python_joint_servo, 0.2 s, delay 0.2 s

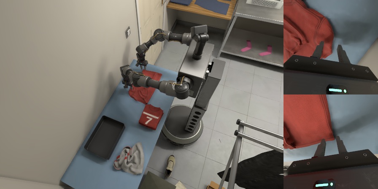R joints 84 8 -127 60 -56 16 -123, 586 -173 39, -9 0 -100, 100 0 -9, 34. L joints 77 -1 -109 37 -70 9 41, 616 125 46, -6 0 -100, 100 0 -6, 44. Torso joints 845. Base. Camera -3 959 1573, 26 -45 -85, -91 -41 -6
right.servo_j([1.462, 0.142, -2.216, 1.051, -0.978, 0.288, -2.139])
right.gripper.move(0.034)
left.servo_j([1.340, -0.012, -1.906, 0.646, -1.230, 0.151, 0.714])
left.gripper.move(0.044)
torso.move(0.845)
base.move(0.000, 0.000, 0.000)

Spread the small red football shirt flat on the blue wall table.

right.servo_j([1.429, 0.115, -2.236, 0.993, -0.966, 0.294, -2.152])
left.servo_j([1.306, -0.021, -1.917, 0.612, -1.193, 0.149, 0.700])
left.gripper.move(0.039)
